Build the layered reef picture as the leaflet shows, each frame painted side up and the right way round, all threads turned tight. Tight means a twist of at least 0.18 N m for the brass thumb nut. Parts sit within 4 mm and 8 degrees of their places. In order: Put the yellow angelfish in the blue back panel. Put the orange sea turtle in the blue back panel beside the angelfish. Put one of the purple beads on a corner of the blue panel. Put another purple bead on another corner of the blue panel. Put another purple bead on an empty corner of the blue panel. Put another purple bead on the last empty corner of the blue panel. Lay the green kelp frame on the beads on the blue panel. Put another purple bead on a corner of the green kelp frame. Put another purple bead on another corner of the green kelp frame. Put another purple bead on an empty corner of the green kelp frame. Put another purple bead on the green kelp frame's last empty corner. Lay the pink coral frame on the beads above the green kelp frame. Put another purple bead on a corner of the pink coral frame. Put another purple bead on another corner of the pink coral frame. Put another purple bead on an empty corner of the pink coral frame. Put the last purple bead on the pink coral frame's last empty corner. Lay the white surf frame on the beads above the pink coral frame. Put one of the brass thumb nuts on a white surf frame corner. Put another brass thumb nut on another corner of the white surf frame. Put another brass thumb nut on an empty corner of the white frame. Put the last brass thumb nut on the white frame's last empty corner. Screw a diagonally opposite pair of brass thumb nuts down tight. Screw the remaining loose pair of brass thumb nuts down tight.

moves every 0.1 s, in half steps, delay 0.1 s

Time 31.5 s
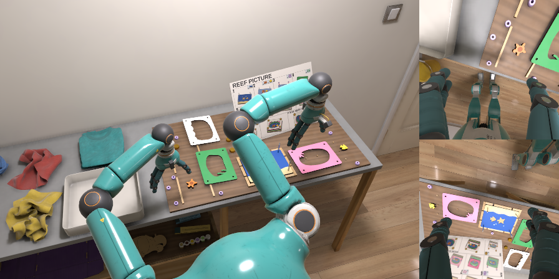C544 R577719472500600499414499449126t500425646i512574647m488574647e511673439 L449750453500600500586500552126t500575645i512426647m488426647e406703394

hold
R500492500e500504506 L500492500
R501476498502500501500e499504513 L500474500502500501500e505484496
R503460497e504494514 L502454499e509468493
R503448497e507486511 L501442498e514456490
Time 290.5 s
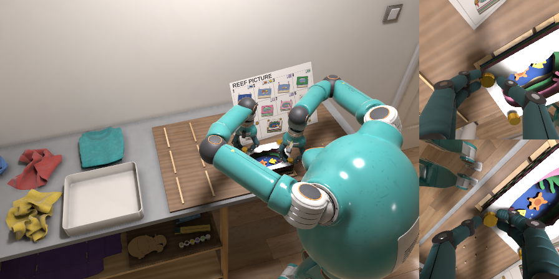C544 R570766490500600500402500521026t500478645i512521646m488521647e617718547 L523768506500600500599500489026t500522646i512479647m488478647e491698440

R501500504501382502500 L499500502500382500500
R499500502498382501500 L497500503500382500500e505488503
R499500502498380501500 L497500503500380500500
R499500502499382502500 L499498502500382500500
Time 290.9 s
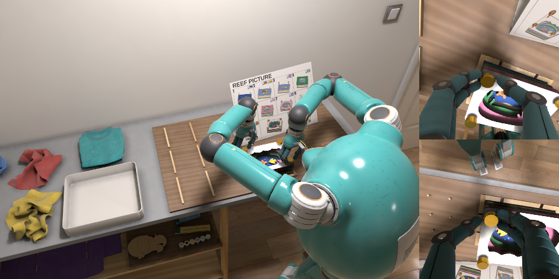C544 R570766491500600500422500437027t500478645i512521646m488521647e618716547 L523767507500600500572500570027t500522646i512479646m488478647e492696440

R499502502499382502500 L498502499499382498500
R497500503499382502500 L496500501500382500500
R496498501501382502500 L496500499500382500500
R498500501501382502500 L498500499500384500500
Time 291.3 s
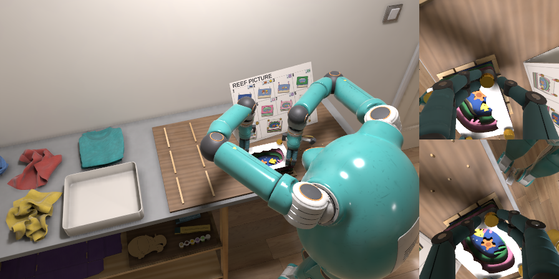C544 R570766492500600500499500400027t500478645i512521646m488521647e618714548 L522768506500600500491500600027t500522646i512479646m488478647e492695440

R498500499498382501500 L498498499500382500500
R498500499498382501500 L498500499500382500500
R498500499499382502500 L498500499499382498500e500486500
R498500499499382502500e496486501 L499500496499382498500
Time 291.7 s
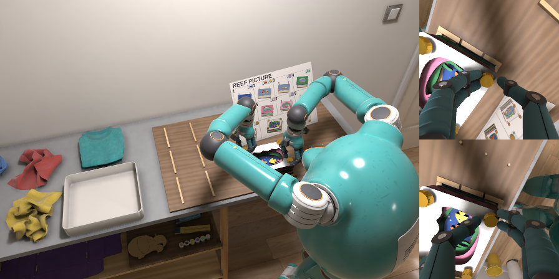C544 R569767491500600500577500436027t500478645i512521646m488521647e617713548 L522768506500600500418500557027t500522646i512479646m488478647e492693440

R498500499499382502500 L499500496500380500500
R498498499499382502500 L501498496500382500500
R499500496499382502500 L501502496499382498500
R501500496499382502500 L501500498500382500500
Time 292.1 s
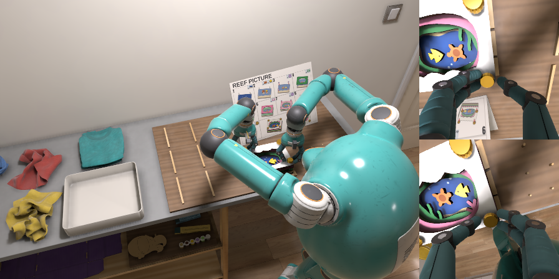C544 R569766491500600500598500519027t500478645i512521646m488521647e616710548 L522768505500600500404500472027t500522646i512479646m488478647e492691439

R501500498501388502500 L501500498500388500500
R502500499500430500500 L502498499500430500500
R500500500500476500500
hold
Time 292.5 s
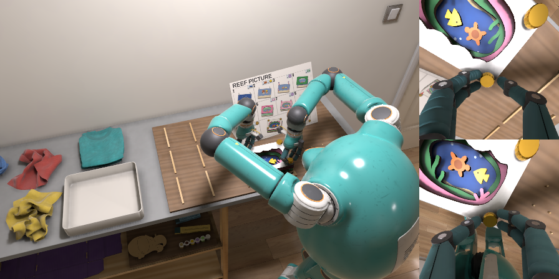C544 R569766490500600500575500566027t500478645i512521646m488521647e616710548 L522767505500600500432500427027t500522646i512479646m488478647e492689440

R500500500
Rt500504500i500496500m500495500 Lt500496500i500504500m500505500
R500500500500504500500t500505500i500495500 L499502498500502500500t500495500m500506500
R500502500500506500500t500505500m500495500 L499502498500506500500t500495500i500504500
R499502498500508500500t500505500i500495500m500499500 L499502498500508500500t500495500i500499500m500501500
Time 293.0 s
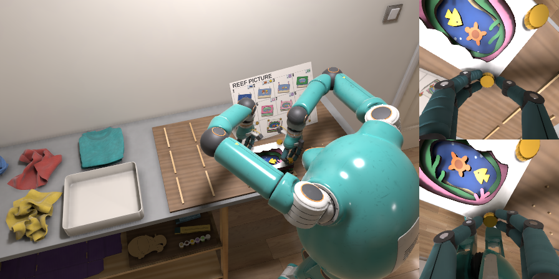C544 R569767490500600500576500564020t500481646i512517647m488518647e616710548 L522768505500600500430500429020t500518646i512481647m488481647e492689440

R499500498500516500500t500499500i500495500 L499502498500516500500t500499500i500501500m500502499
R500500500500554500500t500503499i500498499m500496499 L498502501498554501500t500495498i500505499m500506498
R499502502499594498500t500507497i500495498m500492497 L498500501498594501500t500491496i500509497m500510496
R499502502501612498500t500512495i500493497m500488496 L498500501500612500500t500488495i500511496m500513496
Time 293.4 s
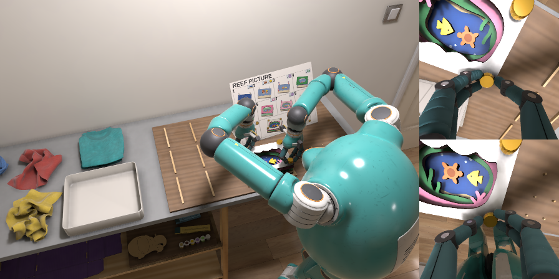C544 R569767491500600500595500530018t500482645i512516646m488518647e616711548 L522768505500600500408500460017t500516645i512482647m488482647e492691440

R499500502501616498500t500513495i500492497m500488496 L498500501500616500500
R499500502502616499500i500492497 L499500502500616500500
R501500502502618499500 L499500502500618500500i500509497
R501500502501618498500i500491497 L499500502500620500500m500511496
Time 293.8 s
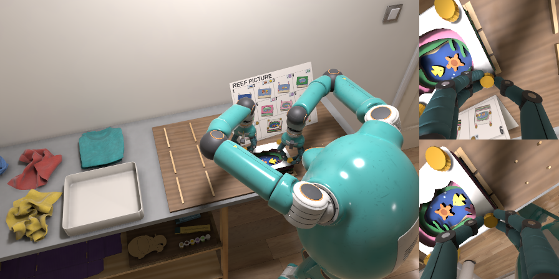C544 R569767491500600500584500446016t500484645i512516646m488518647e617712548 L522768506500600500411500545016t500516645i512483646m488483647e492693440

R501500502501616498500 L499500502501618502500
R501500502502618499500 L499500502501618502500e501500502
R501500502502618499500 L501500502500618500500
R501500502501618498500 L501500502500616500500
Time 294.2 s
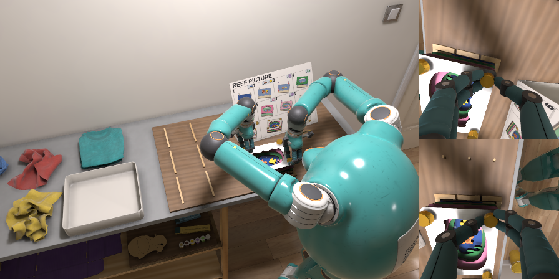C544 R570767491500600500514500401016t500484645i512516646m488518647e617714548 L522768506500600500477500597016t500516645i512483646m488483646e492695440

R501500502501618498500 L501500502500618500500
R501500502501616498500 L501500502502618501500
R501500502501618498500 L501500502502618501500
R500500500501618498500 L500500500500616500500
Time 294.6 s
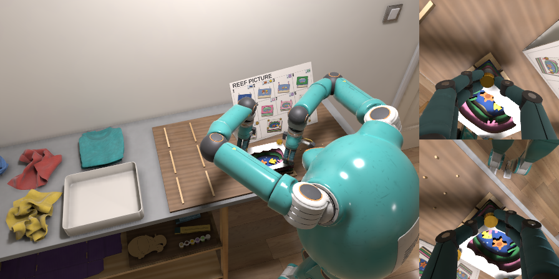C544 R570767491500600500432500426016t500484645i512516646m488518647e618716547 L523768506500600500561500580016t500516645i512483646m488483646e492696440

R500500500501618498500 L500500500500618500500
R501500502501616498500 L500500500500616500500
R501500502503616497500 L500500500500616500500
R500500500503618497500 L500500500500616500500e499498498
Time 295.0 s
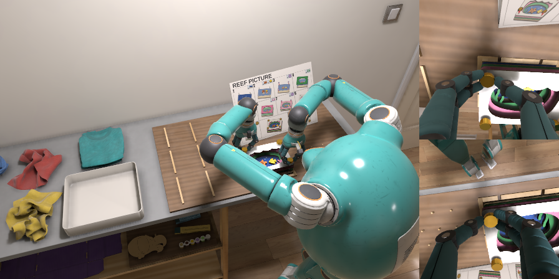C544 R570767490500600500400500505016t500484645i512516646m488517647e617719547 L523768506500600500600500504016t500516645i512483646m488483646e491698440

R500500500501618498500 L500500500502616499500
R500500500501618498500 L500500500502618499500
R500500500501618498500 L499500498500618500500
R498500501501616498500 L499500498500618500500
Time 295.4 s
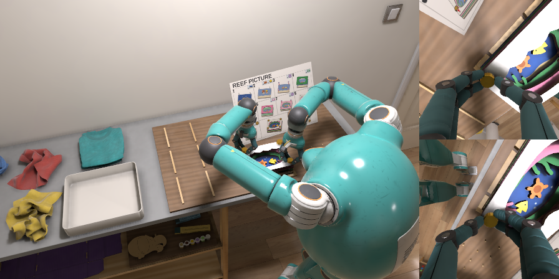C544 R570767490500600500440500580016t500484645i512516646m488517647e616721546 L523768505500600500568500426016t500516645i512483646m488483646e491698439

R499500502501618498500 L499500498500618500500t500488495m500509497
R500500500501616498500 L499500498500616500500
R500500500501610498500 L500500500500610500500
R500500500500568500500 L500500500500568500500
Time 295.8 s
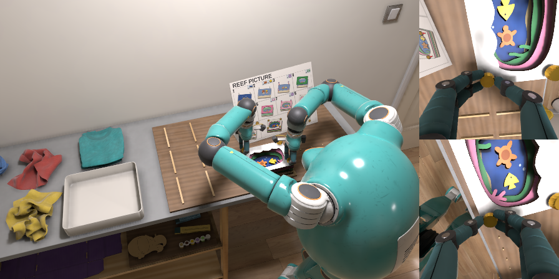C544 R569767490500600500521500598016t500483645i512515646m488517647e616724545 L522768505500600500489500401016t500516645i512483646m488483646e490700439

R500500500500524500500 L500500500500526500500
hold
R502500499500500500500
hold
Rt500509496i500494497m500492497 Lt500491496i500506498m500507498
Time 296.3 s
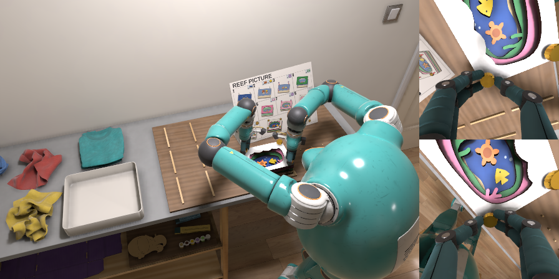C544 R569767490500600500532500595016t500483645i512515646m488517647e616724545 L522768505500600500477500403016t500516645i512483646m488483646e490700439

R500498500t500503499i500498499m500497499 L500498500500498500500t500497499i500502499m500502499
R500496500500490500500t500499500i500501500m500501500 L500496500500490500500t500501500i500499500m500499500
R499496498500450500500t500498500i500502500m500502500 L500496500500450500500t500502500i500498500m500498500
R502498499499408502500t500497500i500503500m500503500 L502498499500408500500t500503500i500497500m500497500e502490501
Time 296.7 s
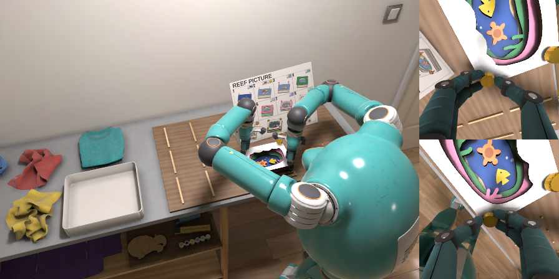C544 R569767490500600500517500599020t500481646i512517646m488518647e616723545 L523768505500600500493500400020t500518645i512481646m488481647e490699439

R502500499499386502500t500497500i500503500m500504500 L502500501500386500500i500497500
R502500499499382502500 L502500501500382500500t500502500
R502500501498384501500i500502500m500501500 L502502501500384500500t500502500i500499500
R503500503498382501500t500499500 L503500503500382500500t500502500
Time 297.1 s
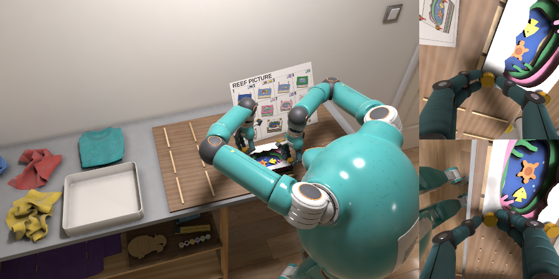C544 R570767490500600500436500577026t500478646i512520646m488522647e617721546 L523768505500600500571500430025t500521645i512479646m488479647e491698439

R503500503499382502500i500501500 L501500504500382500500
R502500501499382502500 L501500502500382500500
R501500502499382502500 L499500502500382500500
R501500502499382502500 L499500502500382500500e503490503
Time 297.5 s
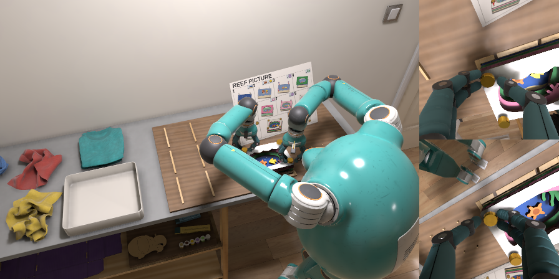C544 R570767491500600500400500499027t500478646i512521646m488522647e617718547 L523768506500600500599500511026t500522645i512479646m488479647e491698440

R499500504499382502500 L499500502500382500500
R499500504499380502500 L497500503500380500500
R499500502501380502500e499482502 L497500503500380500500
R498500501501382502500 L498500501500382500500
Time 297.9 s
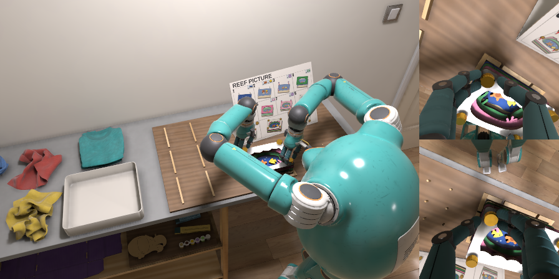C544 R570767491500600500438500422027t500478646i512521646m488522647e618716547 L523768506500600500554500584026t500522645i512479646m488479647e492696440

R498500501498382501500 L498500501500382500500
R497500503498382501500 L496500499500382500500
R496500501499382502500 L496498499500382500500
R498500499499382502500 L498500499500382500500e500486500
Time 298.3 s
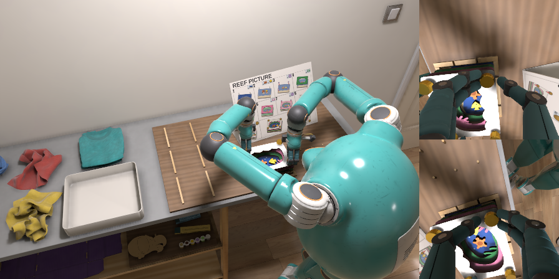C544 R569767491500600500521500402027t500478646i512521646m488522647e617714548 L522768506500600500469500595026t500522645i512479646m488479647e492695440

R498500499499382502500 L498500499500382500500
R498500501499384502500 L499500498500382500500
R498498499501382502500 L499498498500382500500
R498500499501380502500 L499500496500382500500
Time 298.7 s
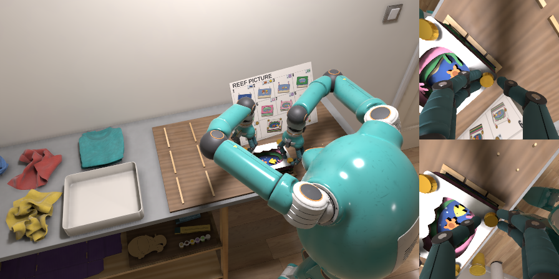C544 R569766491500600500589500455027t500478646i512521646m488522647e616712548 L522768506500600500407500536026t500522645i512479646m488479647e492692440

R499500498499382502500 L499500496500384500500
R499500498498382501500 L501500496499380498500
R501500496498382501500e496486499 L501500498499380498500
R501500496499390502500 L501500498500390500500
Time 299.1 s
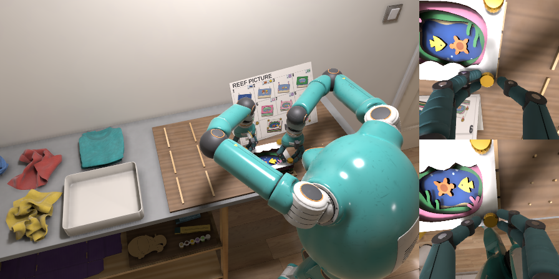C544 R569767491500600500592500540027t500478646i512521646m488522647e616710548 L522768505500600500413500451026t500522645i512479646m488479647e492691439

R499500498499430502500 L502500499500430500500
R500502500500474500500 L502502499500474500500
hold
hold
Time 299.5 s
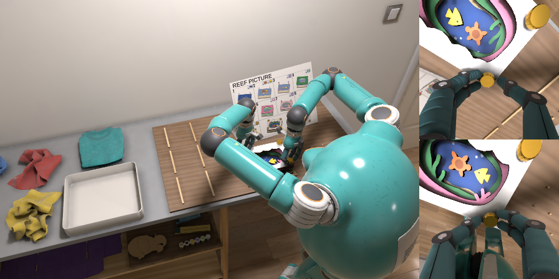C544 R569767490500600500575500566027t500478646i512521646m488522647e615710548 L522768505500600500432500427026t500522645i512479646m488479647e492690440

R502500499500504500500t500505500i500496500m500495500 L499500498500504500500t500496500i500503500m500504500
R502500499500506500500m500494500 L501500498500508500500t500495500i500504500m500505500
R502500499500508500500t500505500i500495500m500494500 L501500498500508500500t500495500i500504500m500505500
R500500500500516500500t500505500i500495500m500499499 L499500498500516500500t500495500i500504500m500500499
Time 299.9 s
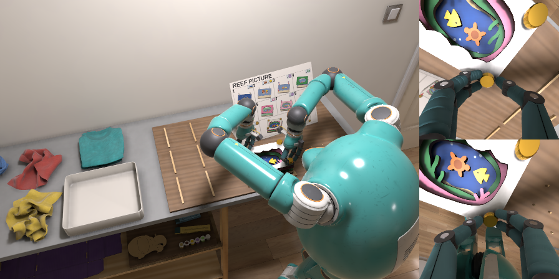C544 R569767490500600500577500563020t500481646i512517646m488518647e616710548 L522768505500600500429500429020t500518645i512482646m488481647e492690439

R500500500500554500500t500500499i500495500 L498500501500554500500t500499500i500505500m500499499
R499500502501596498500t500506498i500497499m500493498 L496502501500594500500t500495498i500504499m500506498
R499500502501614498500t500516493i500490495m500485495 L497500503500614500500t500487494i500511496m500515496
R499500502502618499500t500522490i500486493m500482493 L497500503500620500500t500481491i500515493m500518494
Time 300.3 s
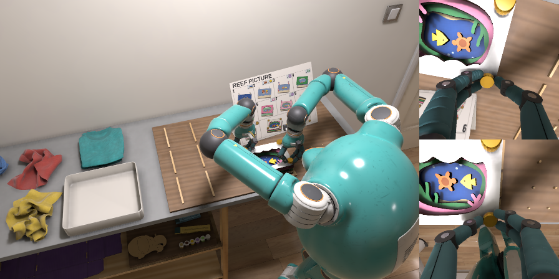C544 R569767491500600500600500509017t500483646i512515646m488517647e616711548 L522768505500600500402500481017t500516645i512483647m488482646e492692439

R499500502502620499500t500523489i500485493m500481492 L497500503501620502500t500480490i500517493m500519493
R499500502501618498500t500524488i500483493m500479492 L499500502501618502500t500478489i500517493m500520492e502502501
R501500502501618498500t500525487i500482492m500478491 L499500504500618500500t500477488i500518492m500522491
R501498504502620499500 L499500504500620500500
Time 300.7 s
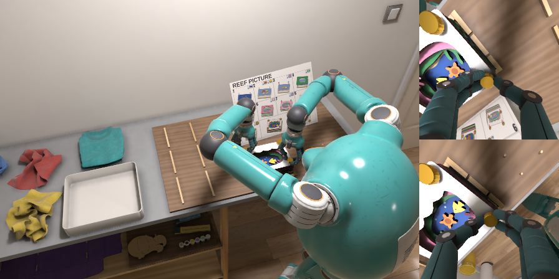C544 R569767491500600500570500429015t500484645i512515646m488517647e617713548 L522768506500600500423500564014t500515644i512485646m488482646e492693440

R501498502502620499500 L501500504500620500500
R501500502501620498500 L501498502501620502500
R501500502501618498500 L502500501502618501500
R501498502501620498500 L502500501502618499500
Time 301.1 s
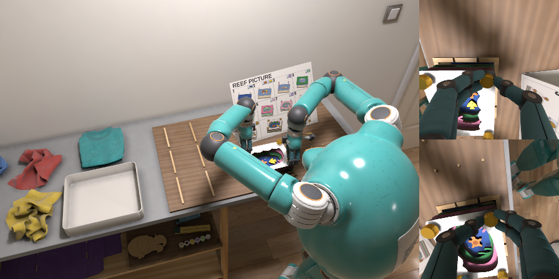C544 R570767491500600500489500401015t500485645i512516646m488517647e617715547 L522768506500600500502500600014t500515644i512485646m488482646e492695440

R502498501501620498500 L502498501500620500500t500479490i500515494m500519493
R502498501502618499500 L502500499500620500500t500483492i500512495m500516494
R500500500502618499500 L502500499500618500500t500484493i500511496m500515495
R500500500501620498500 L501500498501618502500t500481491i500513495m500517494e498498501
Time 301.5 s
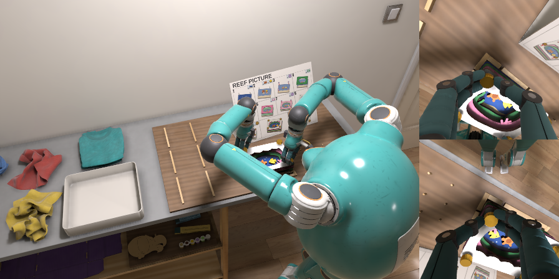C544 R570767491499600500416500446015t500484645i512516646m488517647e618717547 L523768506500600500579500562015t500515645i512485646m488483646e492697440

R500498500501620498500 L501500498502618501500t500479490i500515494m500519493
R500498500501616498500 L501500498500616500500t500481491i500513495m500517494
R501498502501594498500 L501500498500596500500t500479490i500515494m500518493
R501500502501572498500 L499500498500572500500t500476488i500517493m500520492
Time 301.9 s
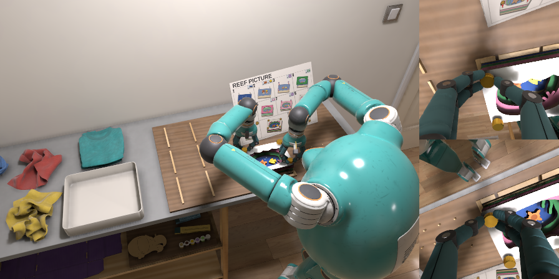C544 R570767490500600500403500523014t500484645i512514646m488517647e617719547 L523768506500600500599500486015t500515645i512485646m488483646e491698440

R501500502501564498500 L499500498500562500500
R501500504501562498500 L499500498500560500500
R501500504499560498500 L499500498500560500500
R501500504499558498500 L499500498500558500500
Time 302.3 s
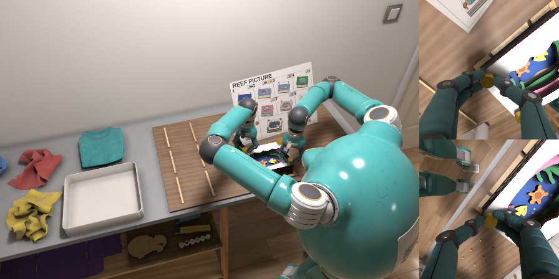C544 R570767490500600500423500564014t500484645i512513645m488517647e617720546 L523768505500600500583500444014t500515645i512485646m488483646e491698439

R503500503502540499500 L498500499500540500500
R503500503502520499500 L498500499500520500500
hold
Rt500524488i500485494m500477490
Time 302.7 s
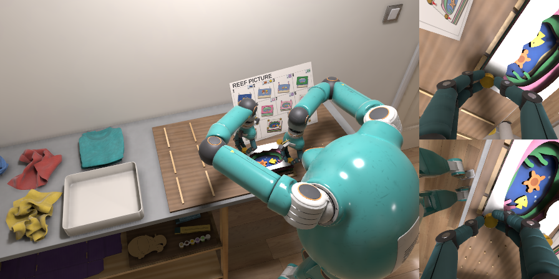C544 R570767490499600500436500577014t500484645i512513645m488517647e616721546 L523768505500600500571500429014t500515645i512485646m488483646e491699439

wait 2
R503498503t500513495i500493497m500488496 L498498501t500488495i500509497m500510497
R503496503499500498500t500501500i500500499m500499500 L498496499t500499500i500501500m500501500
R501496504499498498500t500499500i500501500m500501500 L498496499500498500500t500501500i500499500m500499500
R501498502t500498500i500502500m500502500 Lt500502500i500497500m500497500
R502500501500498500500t500497499i500504499m500503499 L500498500500498500500t500502499i500497499m500496499
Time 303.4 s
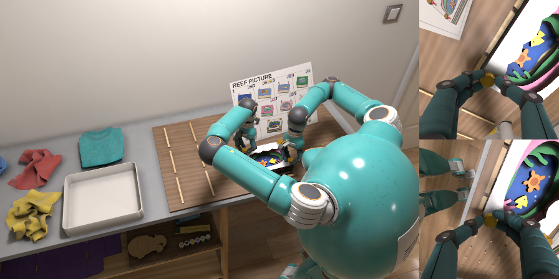C544 R570767490500600500435500576018t500481646i512514646m488519647e616721546 L523768505500600500571500430019t500518646i512483646m488482647e491698439

R502500501500490500500i500503499 L501500502500490500500
R502500501500458500500m500502500 L501500502500456500500m500499500
R501500502501422502500i500501500 L501500502500422500500
R501500502499402502500 L501500502499404498500e505490503
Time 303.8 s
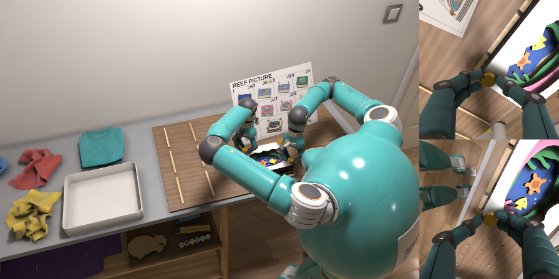C544 R570767490500600500420500560024t500479645i512518645m488522647e617720547 L523768505500600500585500448023t500520645i512480646m488479646e491698439

R502500501498404501500 L503500503499404498500
R502500501500440500500i500501501 L501500502500438500500
R500502500500480500500t500499501i500502501 Lt500501500
Li500499501m500499500
